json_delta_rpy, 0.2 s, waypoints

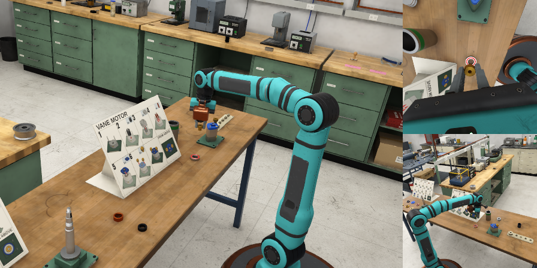R 498 -335 154, 1 1 -100, -100 -9 -1, 25. Camera 267 1308 924, 12 -89 -44, -98 -18 11

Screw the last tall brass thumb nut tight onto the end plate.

{"arm": {"position": {"x": -22.4, "y": -103.6, "z": 7.7}, "rotation": {"roll": -0.4, "pitch": 0.4, "yaw": 20.0}, "grip": 0.00}}
